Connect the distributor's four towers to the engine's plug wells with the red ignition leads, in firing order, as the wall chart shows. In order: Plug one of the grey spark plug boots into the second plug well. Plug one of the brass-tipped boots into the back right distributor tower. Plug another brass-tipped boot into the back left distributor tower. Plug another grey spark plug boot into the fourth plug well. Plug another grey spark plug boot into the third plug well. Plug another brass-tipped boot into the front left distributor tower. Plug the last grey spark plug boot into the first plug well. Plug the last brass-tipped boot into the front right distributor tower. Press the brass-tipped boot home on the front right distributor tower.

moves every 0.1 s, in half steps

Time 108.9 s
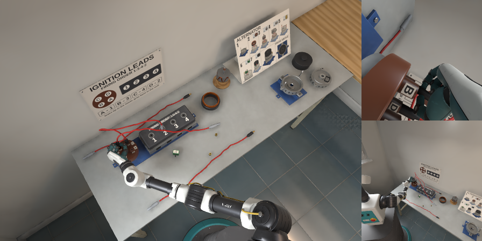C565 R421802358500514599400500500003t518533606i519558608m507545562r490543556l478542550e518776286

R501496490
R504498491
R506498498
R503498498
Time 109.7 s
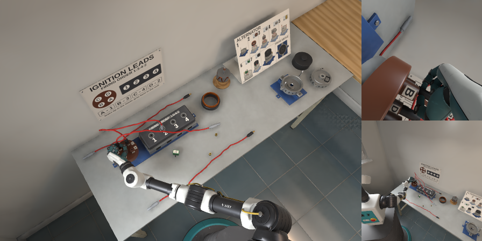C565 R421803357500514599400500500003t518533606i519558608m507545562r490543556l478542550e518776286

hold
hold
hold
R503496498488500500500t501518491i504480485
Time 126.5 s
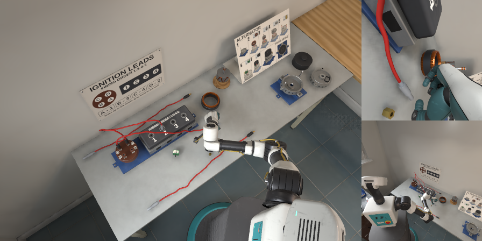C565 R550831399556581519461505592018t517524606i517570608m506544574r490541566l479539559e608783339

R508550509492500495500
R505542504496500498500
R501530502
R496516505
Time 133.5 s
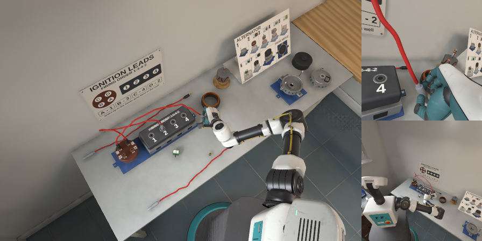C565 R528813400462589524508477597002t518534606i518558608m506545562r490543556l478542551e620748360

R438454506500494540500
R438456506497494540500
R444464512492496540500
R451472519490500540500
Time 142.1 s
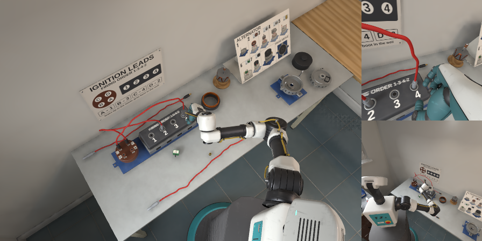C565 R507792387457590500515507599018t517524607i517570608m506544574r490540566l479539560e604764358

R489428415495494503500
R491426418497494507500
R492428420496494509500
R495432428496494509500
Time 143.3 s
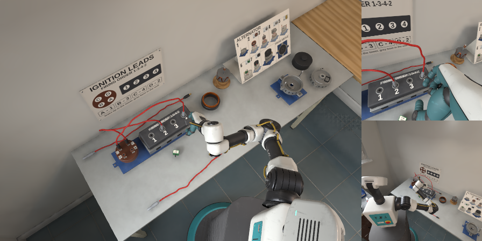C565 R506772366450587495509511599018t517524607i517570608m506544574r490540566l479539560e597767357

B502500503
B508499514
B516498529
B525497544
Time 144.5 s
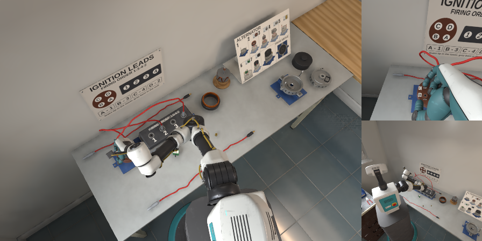C565 R426772329458587474466511593018t517524607i517570608m506544574r490540566l479539560e516766361

B519498533
B510499518
hold
hold
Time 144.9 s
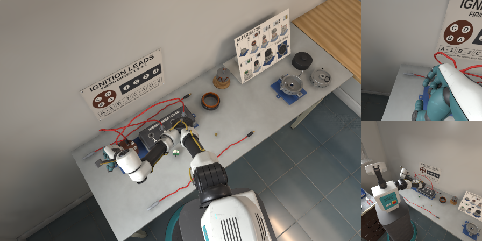C565 R419772322458587472461511592018t517524607i517570608m506544574r490540566l479539560e504765359

hold
hold
hold
hold
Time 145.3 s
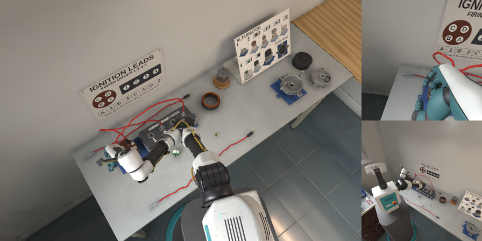C565 R419772323458587472461511592018t517524607i517570608m506544574r490540566l479539560e504766359

hold
hold
R496498498
R475502513501502502500
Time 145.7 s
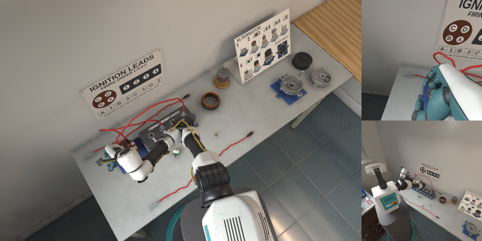C565 R419772324458587472461511592018t517524607i517570608m506544574r490540566l479539560e504765359

R449508532504504502500
R428514548506506501500
R419522556506506501500
R419528563507506500500
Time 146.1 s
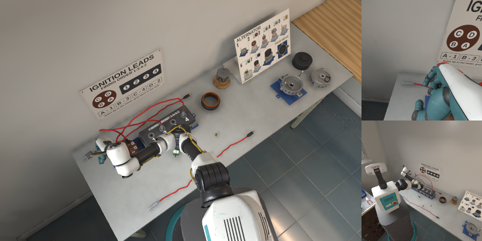C565 R405776334457587476464508593018t517524607i517570608m506544574r490540566l479539560e500771353

R421534566509506499500
R427542565511504495500
R430552561512502493500
R434564556514498489500
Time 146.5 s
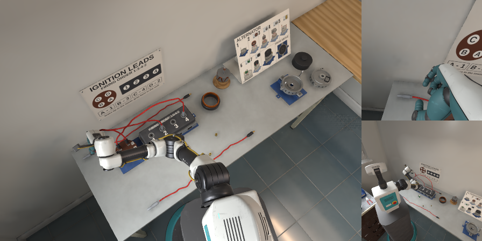C565 R391785347460590483466503594018t517524607i517570608m506544574r490540566l479539560e492776343

R438572548515494486500
R444582535516490480500
R449590525517488478500
R457596511516484476500
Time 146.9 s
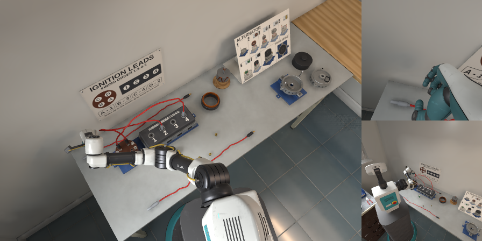C565 R381802354475596489460500591018t517524607i517570608m506544574r490540566l479539560e482779331

R466598498516480476500
R476596489514478477500
R486588485512480478500
R497572488509484485500
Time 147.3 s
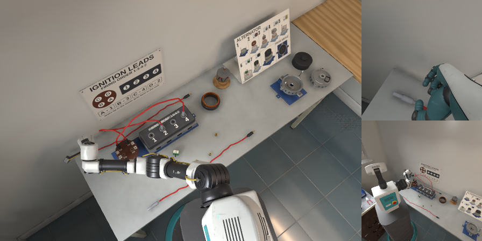C565 R376821353491599494447500585018t517524607i517570608m506544574r490540566l479539560e474778320

R503556493506490491500
R506532498502494496500
R504512500502498499500
hold
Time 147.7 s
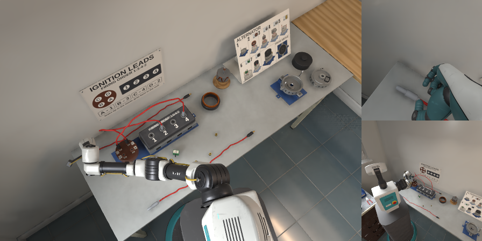C565 R377827353494600496444500583018t517524607i517570608m506544574r490540566l479539560e473778317

R503496498
hold
R502504499
R497520502500498500500
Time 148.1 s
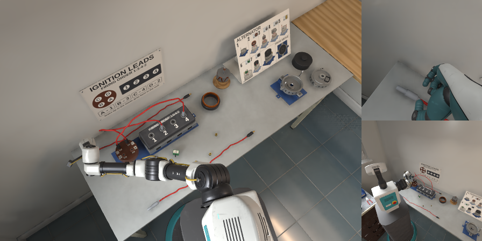C565 R377828353494600496444500583018t517524607i517570608m506544574r490540566l479539560e473778317

R494536502
R491544501502498499500
R492544495
R494538494
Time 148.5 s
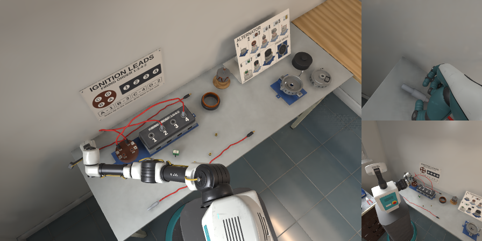C565 R375837353495600497443500582018t517524607i517570608m506544574r490540566l479539560e469775314

R500528496
R503520498
R503512498
hold
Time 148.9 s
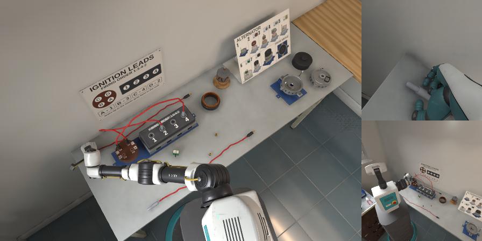C565 R374842353495600497443500582018t517524607i517570608m506544574r490540566l479539560e466773311

hold
Rm500500501
hold
Rt501505500i501495500
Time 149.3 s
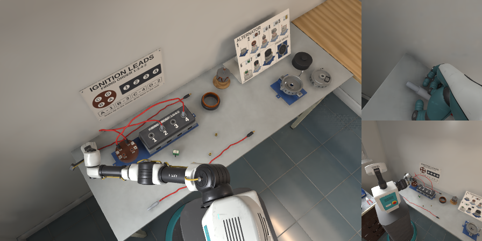C565 R374842353495600497443500582018t516524607i517570608m506544574r490540566l479539560e466773311

hold
Ri501495500
Ri500495500
Rt500501500i500495500
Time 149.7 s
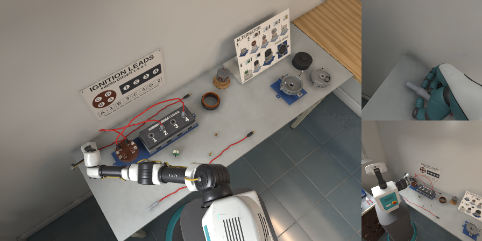C565 R374842353495600497443500582010t517529607i518563608m506544574r490540566l479539560e466773311

Rt500502500i500495500
Rt500503500i500495500
Rt500504500i500501500
Rt500504500i500501500
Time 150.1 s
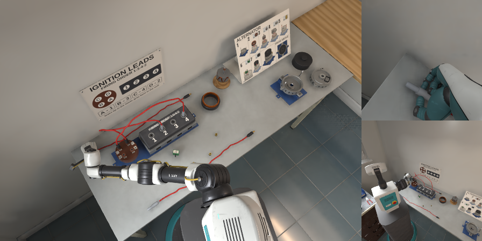C565 R374842353495600497443500582006t517531607i518561608m506544574r490540566l479539560e466773311

Rt501502498i501496498m500500499
Rt501509495i502488495m500500497r500500498l500501498
Rt502515491i503483490r500500497l501500497
Rt502517491i503485491m500500497l501501497
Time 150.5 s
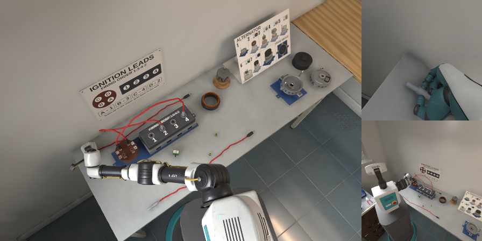C565 R374842353495600497443500582002t518533605i520557606m506544571r490540564l479539557e466773311

Rt502518491i503485491m500500497r500500497l501501497
Rt502517492i502486492m500500497r500500497
Rm500500497l500500498
Ri503485492m500500497r500500497l500500498
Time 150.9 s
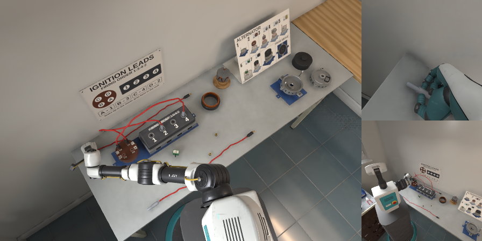C565 R374842353495600497443500582000t518536605i519556606m506544568r490540561l479540555e466773311

hold
Rm500500497r500501497l500501498
hold
R506494498
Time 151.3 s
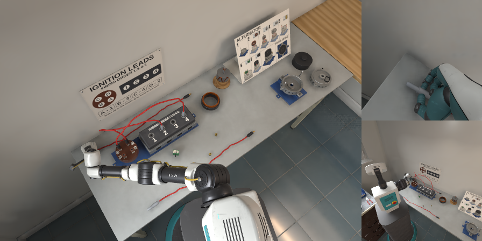C565 R374842353495600497443500582000t518536605i519556607m506544564r490541558l479541552e466773311

Ri503485490m500501498r500501498l500501498
hold
hold
R500482500r499501499
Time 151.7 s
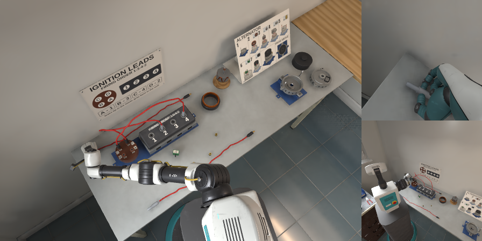C565 R374842353495600497443500582000t518536605i519556607m506545563r490542556l478542551e467774311

R496468500
R491454501
R490448499502498499500
R487440499503496498500
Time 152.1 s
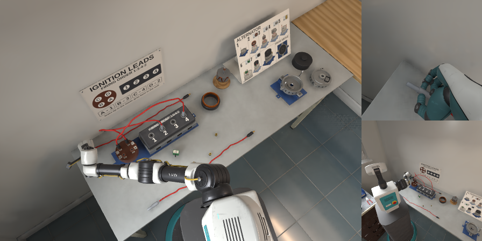C565 R372834353495600497443500582000t518536605i519556607m506545563r490542556l478542551e466773312

R485432495505496497500
R483422492507494496500
R481414488510490496500
R481408486513486494500
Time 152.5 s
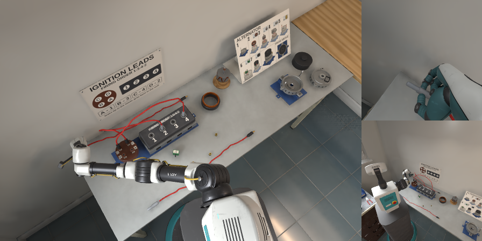C565 R368819352498600502438497579000t518536605i519556607m506545563r490542556l478542551e464770312

R479404482517484489500
R479406478520482487500
R480408475520480487500
R480410472523478488500
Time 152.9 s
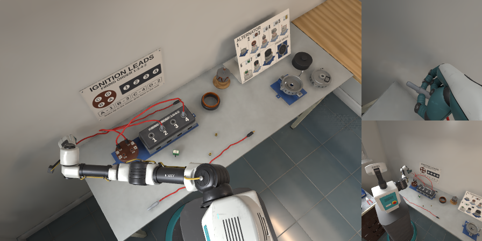C565 R364802349505599515429493570000t518536605i519556607m506545563r490542556l478542551e459764309

R483408473523478488500
R484406470523478488500
R486404471522478491500
R488402470522476491500
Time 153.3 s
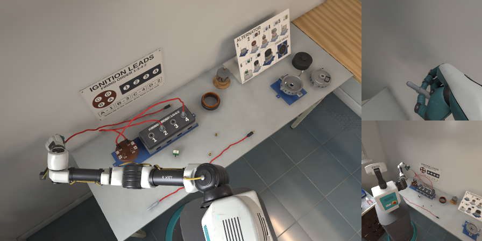C565 R360784344508595532418488557000t518536605i519556607m506545563r490542556l478542551e454758304

R491402468521474492500
R494398468521474492500
R497398469521476492500
R501400468521476492500t502514493i503484490r500501500
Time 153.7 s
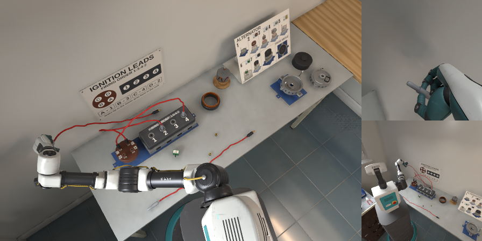C565 R358765339507589546409487540000t518536605i519556607m506545563r490543556l478542551e452753299

R506400468522476493500
R511400469522474493500
R515400472522476493500
R521402477522478491500
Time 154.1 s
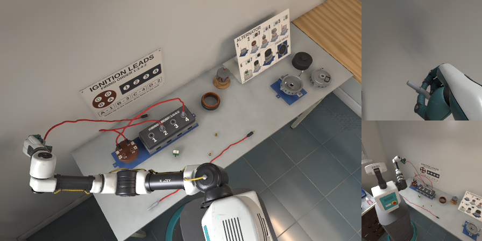C565 R360746334502581559403487522000t518536605i519556607m506545563r490543556l478542551e450750295

R528406480524480490500
R534414483525482487500
R542416488526484486500
R546422490526486481500
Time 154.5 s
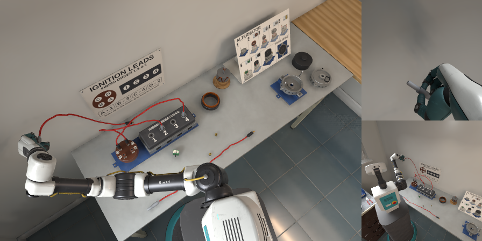C565 R366729332501569572401493508000t518536605i519556607m506545563r490543556l478542551e449746292

R551426494526488481500
R554432496525492480500
R560436498524492478500
R564442497522494474500
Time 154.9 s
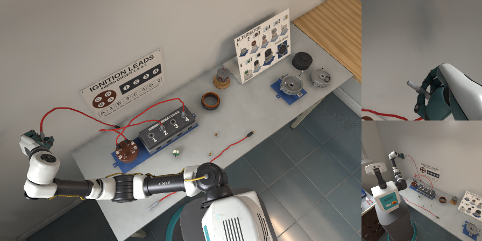C565 R377716332505556583400507501000t518536605i519556607m506545563r490543556l478542551e448744289

R567446498522494474500
R570452498521496473500
R571456500518498472500
R573460499517498470500
